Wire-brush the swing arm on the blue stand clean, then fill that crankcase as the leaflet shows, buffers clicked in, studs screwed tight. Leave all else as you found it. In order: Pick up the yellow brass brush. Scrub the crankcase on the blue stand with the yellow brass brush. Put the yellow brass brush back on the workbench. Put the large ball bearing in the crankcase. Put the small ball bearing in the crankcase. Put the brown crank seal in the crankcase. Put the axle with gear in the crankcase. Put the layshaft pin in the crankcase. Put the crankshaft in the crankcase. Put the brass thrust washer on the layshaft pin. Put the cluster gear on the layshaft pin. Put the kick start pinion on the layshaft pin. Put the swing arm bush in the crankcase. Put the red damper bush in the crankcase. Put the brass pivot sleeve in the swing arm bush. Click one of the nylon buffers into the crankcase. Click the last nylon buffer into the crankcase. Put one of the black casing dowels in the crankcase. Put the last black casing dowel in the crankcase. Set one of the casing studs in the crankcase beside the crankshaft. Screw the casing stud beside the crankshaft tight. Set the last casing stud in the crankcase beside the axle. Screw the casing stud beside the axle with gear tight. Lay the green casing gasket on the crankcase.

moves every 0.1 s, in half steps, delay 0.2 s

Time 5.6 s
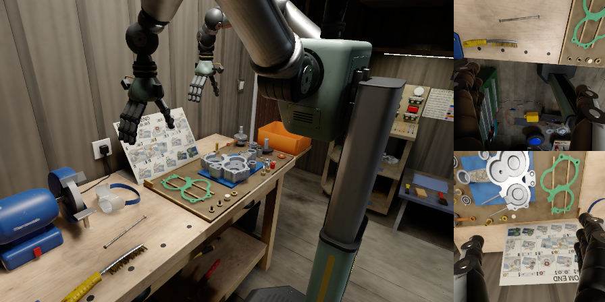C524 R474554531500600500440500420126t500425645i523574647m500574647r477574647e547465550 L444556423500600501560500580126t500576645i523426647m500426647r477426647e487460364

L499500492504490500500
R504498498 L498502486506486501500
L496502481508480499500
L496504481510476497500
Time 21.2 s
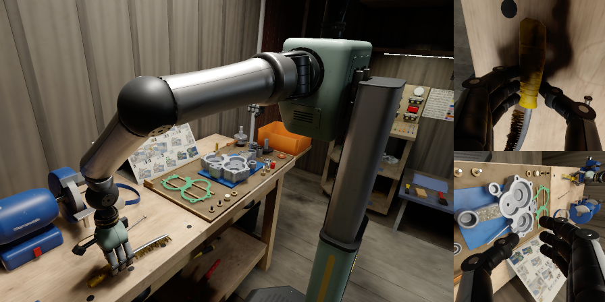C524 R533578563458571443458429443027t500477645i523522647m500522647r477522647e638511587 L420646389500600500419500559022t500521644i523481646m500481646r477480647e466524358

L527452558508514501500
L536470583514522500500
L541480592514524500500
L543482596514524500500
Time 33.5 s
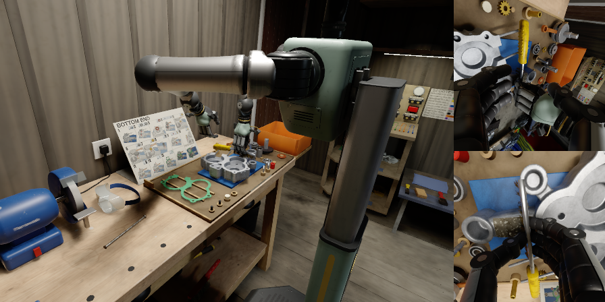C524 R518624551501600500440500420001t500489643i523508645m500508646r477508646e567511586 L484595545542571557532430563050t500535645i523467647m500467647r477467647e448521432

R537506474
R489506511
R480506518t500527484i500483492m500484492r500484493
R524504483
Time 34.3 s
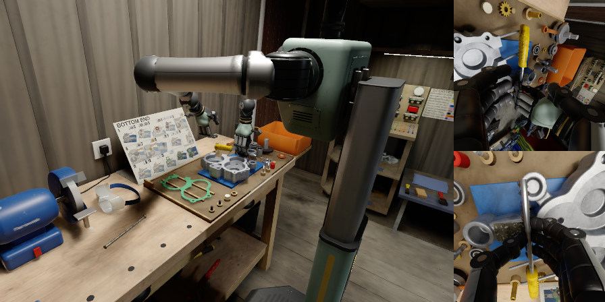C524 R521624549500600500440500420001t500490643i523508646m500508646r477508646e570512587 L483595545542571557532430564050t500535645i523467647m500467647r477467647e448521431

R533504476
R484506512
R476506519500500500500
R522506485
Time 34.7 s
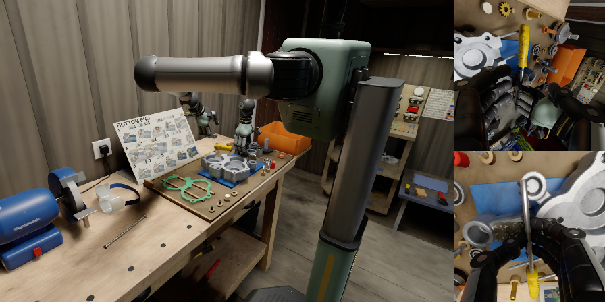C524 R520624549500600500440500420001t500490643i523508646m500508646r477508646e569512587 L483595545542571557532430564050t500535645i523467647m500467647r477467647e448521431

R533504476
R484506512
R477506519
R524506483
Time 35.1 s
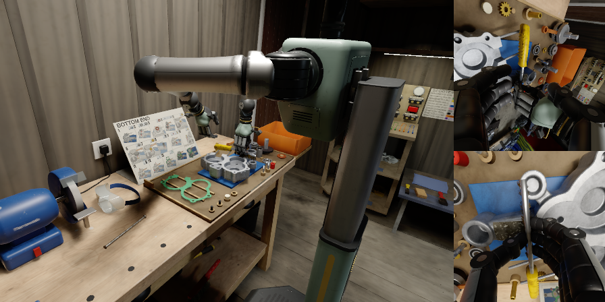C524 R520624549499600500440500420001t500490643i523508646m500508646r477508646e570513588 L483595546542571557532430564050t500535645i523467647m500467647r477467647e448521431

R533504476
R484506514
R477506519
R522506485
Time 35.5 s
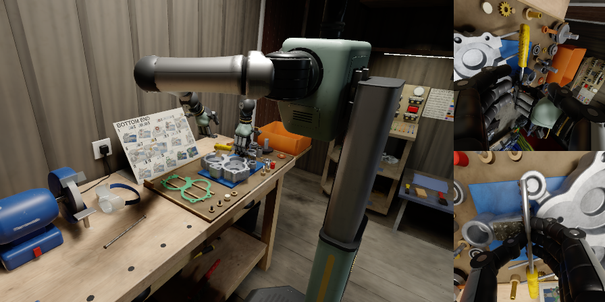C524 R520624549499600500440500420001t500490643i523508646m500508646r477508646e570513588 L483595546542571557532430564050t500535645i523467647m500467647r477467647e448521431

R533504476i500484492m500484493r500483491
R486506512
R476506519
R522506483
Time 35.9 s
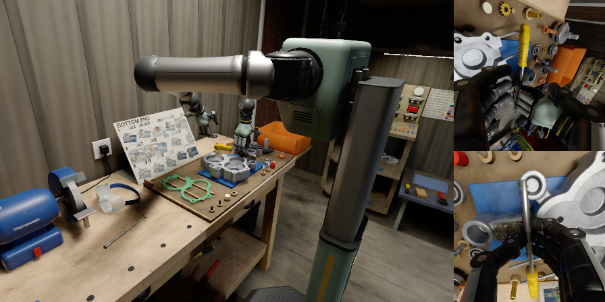C524 R520624549499600500440500420001t500490643i523508646m500508646r477508646e571514588 L483595546542571557532430564050t500535645i523467647m500467647r477467647e448521431

R535504480
R491506523
R484506532
R535504496
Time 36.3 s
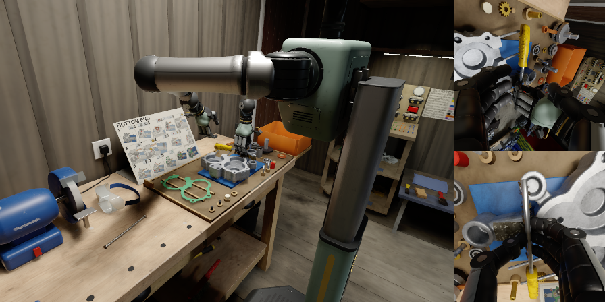C524 R520624549499600500440500420001t500490643i523508646m500508646r477508646e571514588 L483595545542571557532430564050t500535645i523467647m500467647r477467647e448521431

R542504487
R490506519
R477506521
R522506485
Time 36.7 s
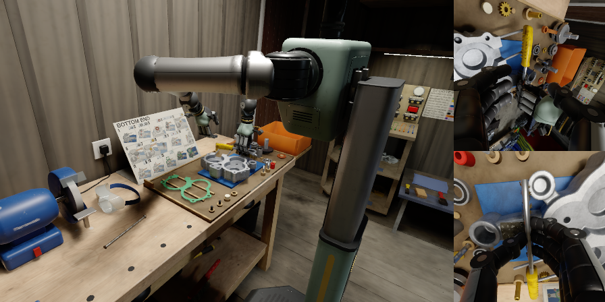C524 R522625552499600500440499420001t500489643i523508646m500508646r477508646e574515589 L483595545542571557532430564050t500535645i523467647m500467647r477467647e448521431

R531504476
R484506512
R457506535
R469506524
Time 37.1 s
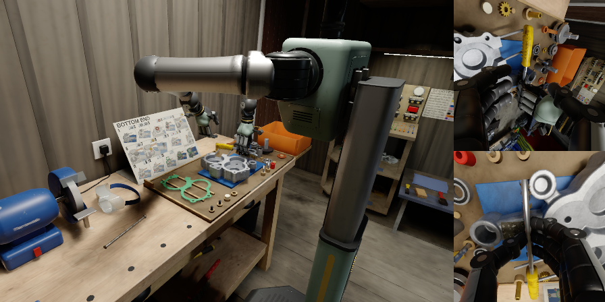C524 R522625552499600500440500420001t500489643i523508646m500508646r477508646e575515590 L483595546542571557532430564050t500535645i523467647m500467647r477467647e448521431

hold
hold
hold
R520504486
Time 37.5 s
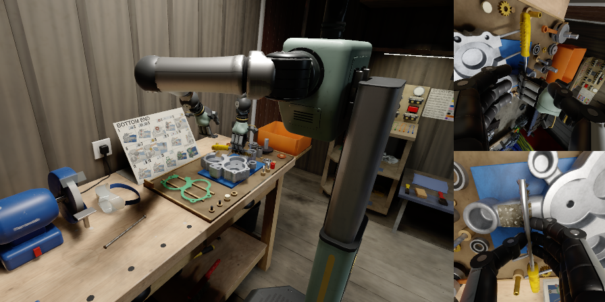C524 R516625556500600499440500420001t500489643i523508645m500508646r477509646e572516589 L483595545542571557532430564050t500535645i523467647m500467647r477467647e448521431

R555504458
R546506467
R486506512
R476506519
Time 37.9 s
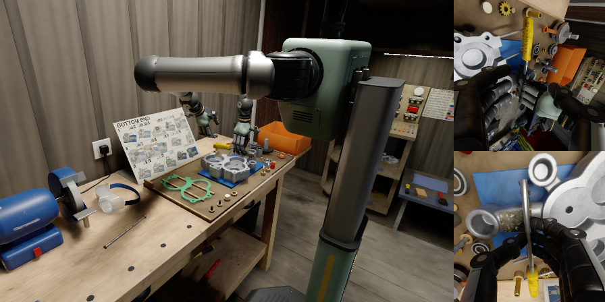C524 R521625553500600500440500420001t500489643i523508646m500508646r477508646e574516589 L483595546542571557532430564050t500535645i523467647m500467647r477467647e448521431

R522506485
R531504476
R484506514
R477506519
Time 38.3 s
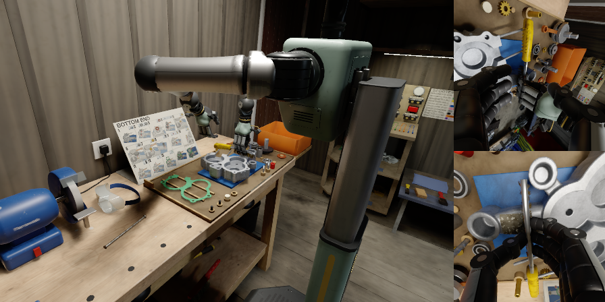C524 R521625553499600500440500420001t500489643i523508646m500508646r477508646e575517590 L483595545542571557532430564050t500535645i523467647m500467647r477467647e448521431

R524506483
R531504476
R484506512
R477506519r500484493
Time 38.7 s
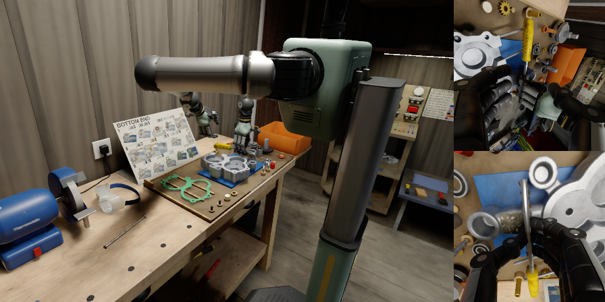C524 R522625552499600500440500420001t500489643i523508646m500508646r477508646e576517590 L483595545542571557532430564050t500535645i523467647m500467647r477467647e448521431

R524506483
R533506476
R484506514
R475506521
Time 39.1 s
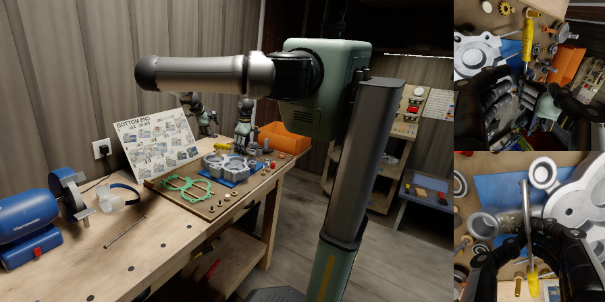C524 R521625553499600500440500420001t500489643i523508646m500508646r477508646e575518590 L483595545542571557532430564050t500535645i523467647m500467647r477467647e448521431

R524506483
R533504476
R484506512
R479506524
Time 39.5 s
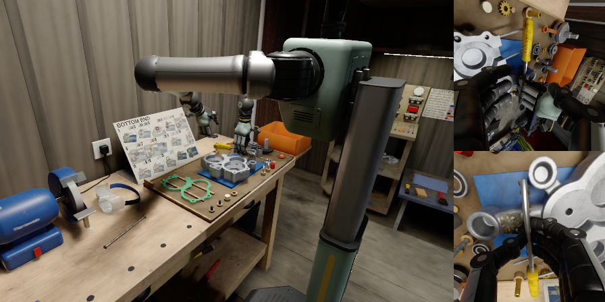C524 R522625552499600500440500420001t500489643i523508646m500508646r477508646e576518590 L483595546542571557532430564050t500535645i523467647m500467647r477467647e448521431

R533506494
R545504493
R498506530
R486506533
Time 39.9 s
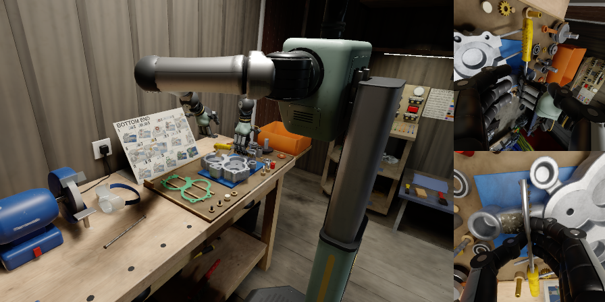C524 R523625553499600500440500420001t500490643i523508646m500508646r477508646e579519591 L482595545542571557532430564050t500535645i523467647m500467647r477467647e448521431

R527506489
R533506478
R484506514
R477506519
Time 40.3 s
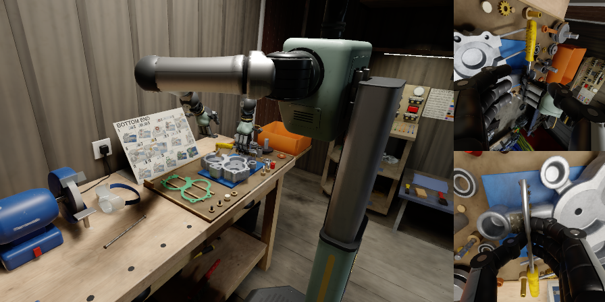C524 R525625555499600500440499420001t500489643i523508646m500508646r477508646e580519591 L483595546542571557532430564050t500535645i523467647m500467647r477467647e448521431

R524506483
R533506476
R486506512
hold
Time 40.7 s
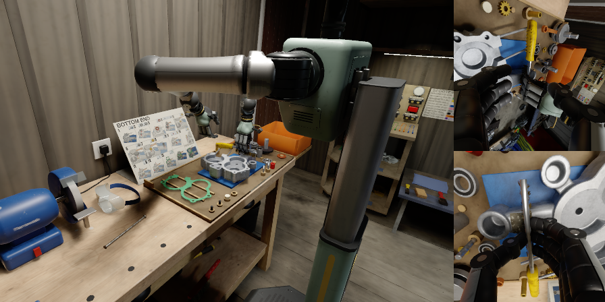C524 R524625556499600500440500420001t500489643i523508646m500508646r477508646e580519591 L483595545542571557532430564050t500535645i523467647m500467647r477467647e448521431

R522506483
R533504476
R484506514
R475506521
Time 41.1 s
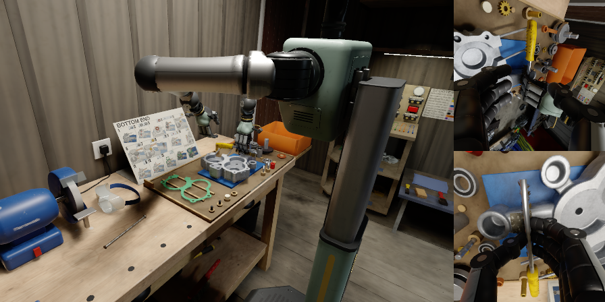C524 R524625556499600500440500420001t500490643i523508646m500508646r477508646e580520591 L483595545542571557532430564050t500535645i523467647m500467647r477467647e448521431

R522506483
R533504476
R486504512
R476506519
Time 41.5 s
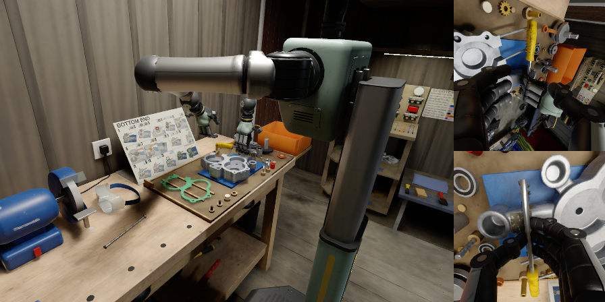C524 R524625557499600500440500420001t500490643i523508646m500508646r477508646e580520591 L483595545542571557532430564050t500535645i523467647m500467647r477467647e448521431

R524506483
R551504460
R540504471
hold
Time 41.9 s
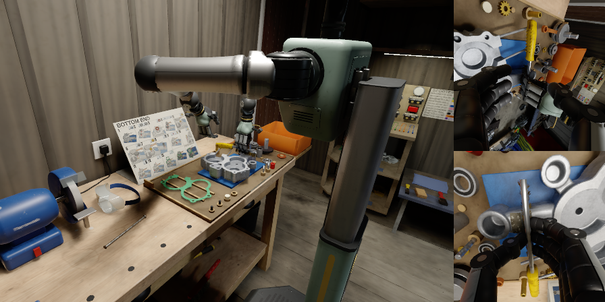C524 R525625555499600500440500420001t500490643i523508646m500508646r477508646e582521592 L483595546542571557532430564050t500535645i523467647m500467647r477467647e448521431

hold
hold
R486504512
R451506540
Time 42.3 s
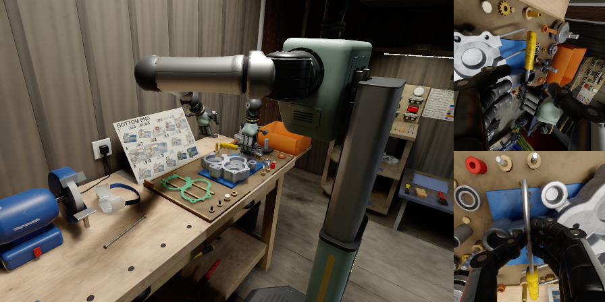C524 R528625553499600500440500420001t500490643i523509646m500508646r477508646e582521592 L483595545542571557532430564050t500535645i523467647m500467647r477467647e448521431

R460506531
R520504484
R533506476
R484506514
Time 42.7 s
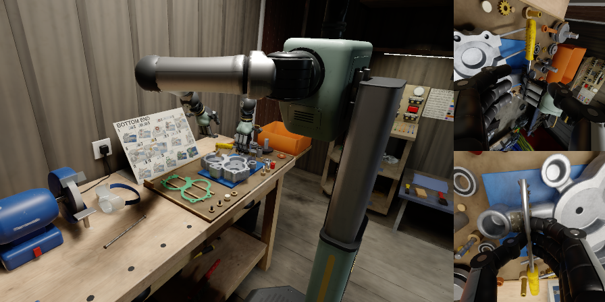C524 R522625558500600500440500420001t500490643i523508646m500508646r477509646e580521591 L483595545542571557532430563050t500535645i523467647m500467647r477467647e448521431

R477506519
R522504483
R531504476
R484506514
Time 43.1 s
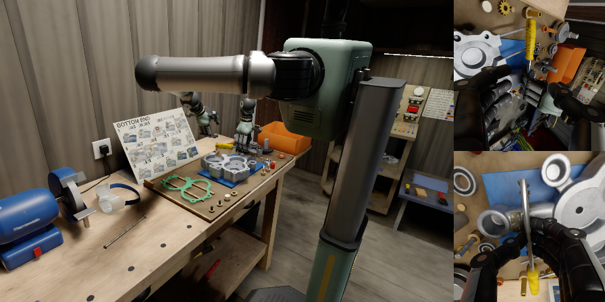C524 R522625558499600500440500420001t500490643i523508646m500508646r477508646e581522591 L483595545542571557532430563050t500535645i523467647m500467647r477467647e448521431

R479506524
R531504492
R543504491
R496506530
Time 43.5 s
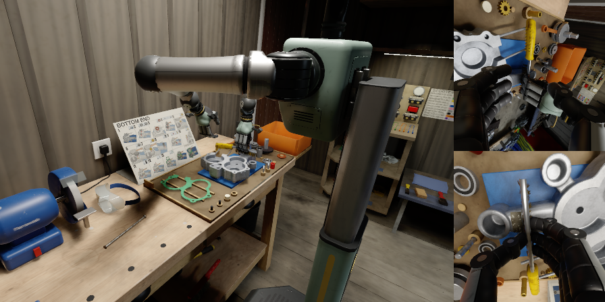C524 R523625558499600500440500420001t500490643i523508646m500508646r477509646e583522592 L483595545542571557532430563050t500535645i523467647m500467647r477467647e448521431

R486506533
R527506489
R533506478
R484506514
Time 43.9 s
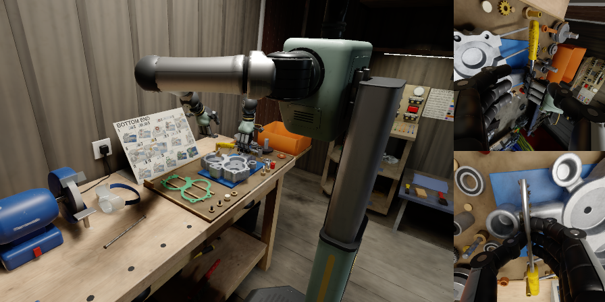C524 R524625561500600500440500420001t500490643i523508646m500508646r477509646e584522592 L483595545542571557532430563050t500535645i523467647m500467647r477467647e448521431

R475506521
R522506483
R533504476i500485494r500483492
R484506514
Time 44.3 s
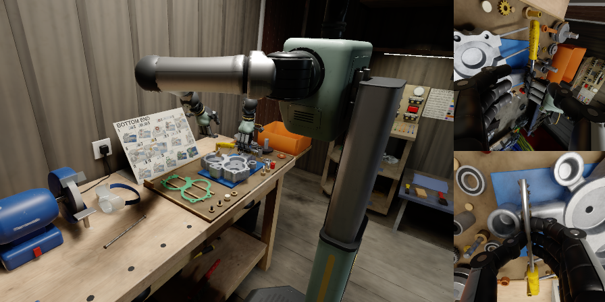C524 R524625562500600500440500420001t500490643i523508646m500508646r477509646e584523592 L483595545542571557532430563050t500535645i523467647m500467647r477467647e448521431

R476506519
R522504483
R531504478
R484506516i500483492
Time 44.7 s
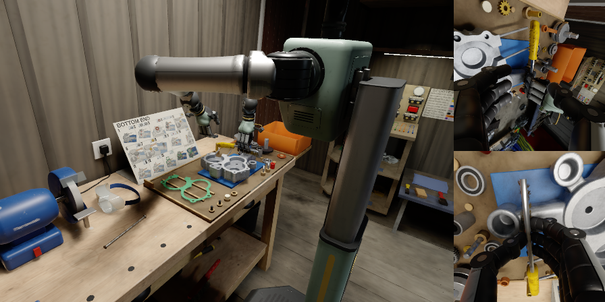C524 R524625561500600500440500420001t500490643i523508646m500508646r477508646e584523592 L483595545542571557532430563050t500535645i523467647m500467647r477467647e448521431

R475506521
R524506481
R531504476
R484504512
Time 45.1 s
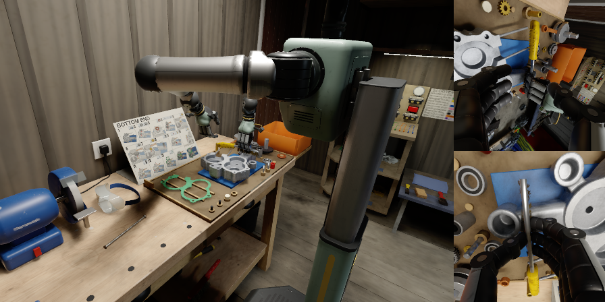C524 R524625562500600500440500420001t500490643i523508646m500508646r477508646e584524592 L483595545542571557532430563050t500535645i523467647m500467647r477467647e448521431

R475506521
R524506483
R531504476
R482504514
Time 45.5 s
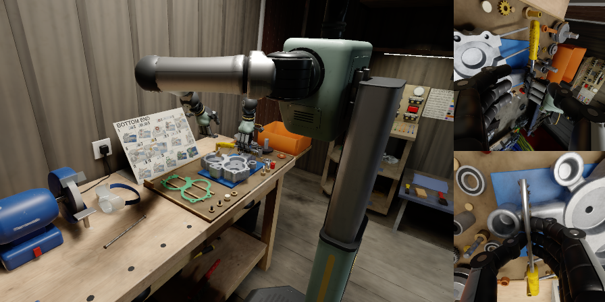C524 R525625561500600500440500420001t500490643i523508646m500508646r477508646e586524592 L483595545542571557532430564050t500535645i523467647m500467647r477467647e448521431

R476506519
R523506481
R533504474
R484506514
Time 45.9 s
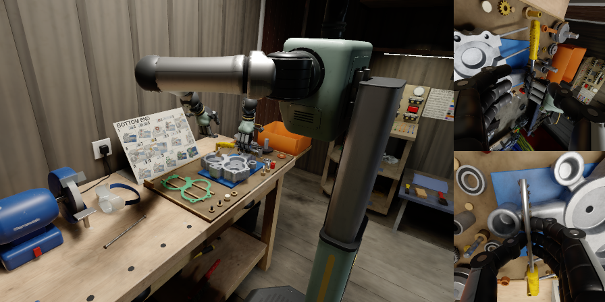C524 R524625562500600500440500420001t500490643i523508646m500508646r477508646e585524592 L483595545542571557532430563050t500535645i523467647m500467647r477467647e448521431

R475506521
R522504483
R531504476
R484506514
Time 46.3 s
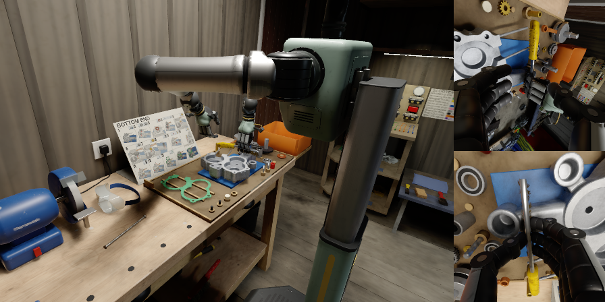C524 R524625561500600500440500420001t500490643i523508646m500508646r477509646e585525592 L483595545542571557532430563050t500535645i523467647m500467647r477467647e448521431

R455506535
R467506524
hold
hold
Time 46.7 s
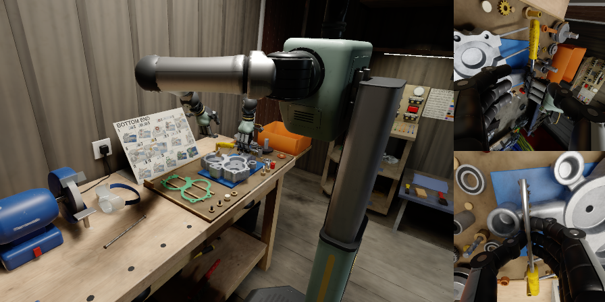C524 R523625563500600500440500420001t500490643i523508646m500508646r477509647e584525592 L483595545542571557532430563050t500535645i523467647m500467647r477467647e448521431

hold
R504488498
R502470496e496474502
R498450486e492462501
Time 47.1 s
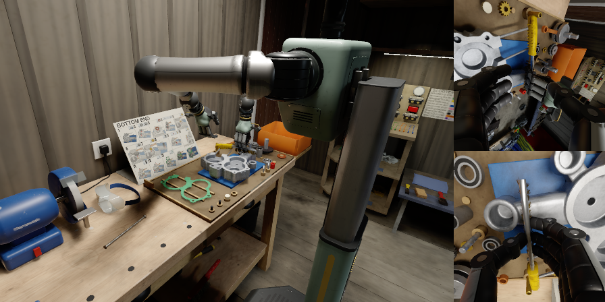C524 R521625564500600500440500420001t500490643i523508646m500508646r477509647e583525592 L483595545542571557532430564050t500535645i523467647m500467647r477467647e448521431

R493438471498500504500
R492448463478500517500
R495470459458500531500
R496478451447500540500
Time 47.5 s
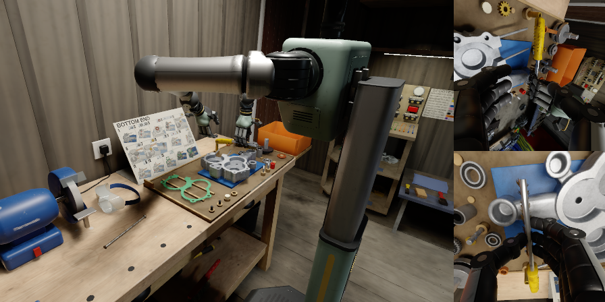C524 R521616561499600499440498420001t500490643i523508646m500509646r477509647e583519592 L483595546542571557532430564050t500535645i523467647m500467647r477467647e448521431

R491478440444498544500 L506500503
R489480442451498540500 L507506505
R486482448458500533500 L507512507
R489486460467500526500 L505514507
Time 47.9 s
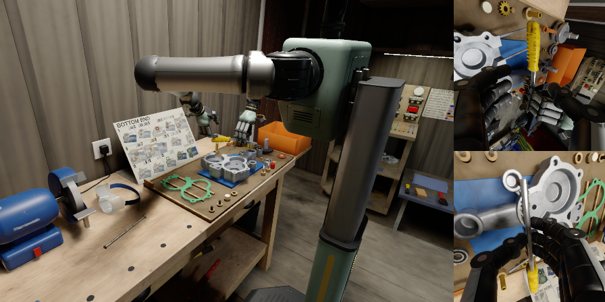C524 R518610550474590465446456428001t500490643i523508646m500509646r477509647e606524594 L483595546542571557532430564050t500535645i523467647m500467647r477467647e448521431

R493490473478500517500 L505512507
R498494486489500511500
L504500498
Rr500482491
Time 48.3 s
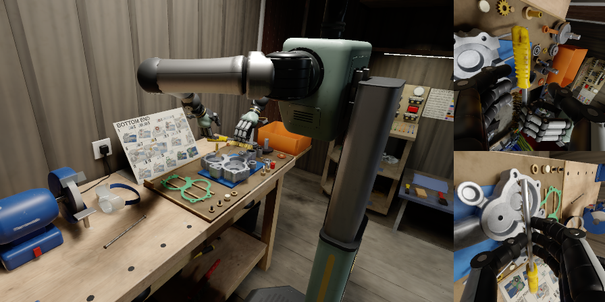C524 R516607541458572444457430442001t500490643i523509646m500509646r477509647e617529592 L485598548542571557532430564050t500535645i523467647m500467647r477467647e449523434

hold
hold
hold
L506510503
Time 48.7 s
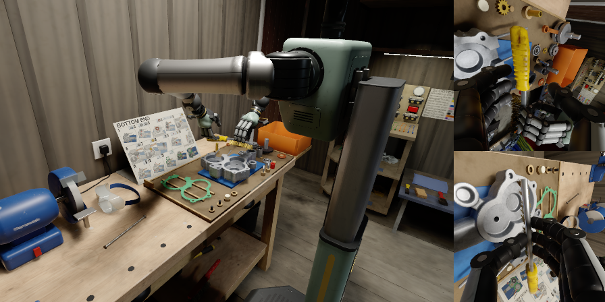C524 R516607541457571444458429443001t500490643i523509646m500509646r477508647e618529592 L485598548542571557532430564050t500535645i523467647m500467647r477467647e449523434

L511520507
L517526510
L516528514
L516530514
